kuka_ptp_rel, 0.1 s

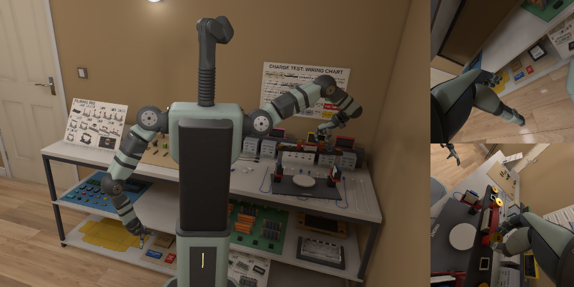R joints 167 55 -63 74 -51 -63 -81, 301 -581 1040, 0 0 -100, 61 79 0, 20, tips 12 23 104, 21 55 105, 6 57 105, -8 34 50. L joints 154 146 -44 65 -26 -1 -131, 167 303 528, 1 -2 -100, -100 0 -1, 81, tips 13 10 103, 18 -89 104, 3 -90 105, -11 -90 102. Torso joints 783. Base. Camera -1073 7 1620, 91 -4 -40, -3 -100 3

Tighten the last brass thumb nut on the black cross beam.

R: PTP_REL {A1 -4.32, A2 -4.49, A3 -4.19, A4 6.30, A5 -3.27, A6 12.24, A7 7.21}
R: GRIP(5.0)
L: PTP_REL {A1 0.11, A2 0.17, A3 -0.02, A4 -0.34, A5 0.00, A6 -0.17, A7 0.00}
SET_torso({t1 0.9})
